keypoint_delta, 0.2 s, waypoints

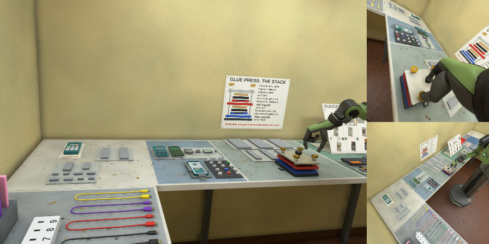R 605 354 1170, -2 100 1, -86 -3 51, 22, tips 15 22 124, 15 73 126, 6 44 74, -10 40 66. Base. Camera 478, 2 23 97, 100 -7 0

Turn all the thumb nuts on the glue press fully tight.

R514505504498500501505500497t500500500i500500500m500499500r500500500 B500500500
